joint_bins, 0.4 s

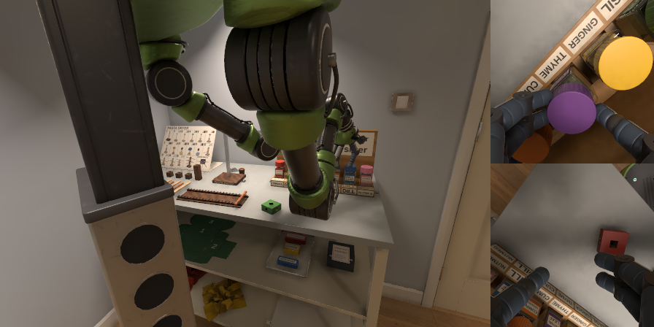R joints -24 30 103 -23 -98 -153, 609 -35 183, 0 0 -100, -97 23 0, 47, tips 0 -33 146, 12 31 147, -12 32 147. L joints -12 47 60 -40 -97 -108, 736 152 121, 1 0 -100, 36 93 0, 40, tips 0 29 145, 12 -28 146, -12 -28 147. Torso joints 584. Base. Camera -159 -452 478, 57 76 -31, 79 -61 -6

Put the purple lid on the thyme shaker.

128 128 128 128 128 128 95 128 128 128 128 128 128 128 128 128 128 129 130 128 126 126 98 128 134 129 128 122 129 128 122 128 128 128 128 128
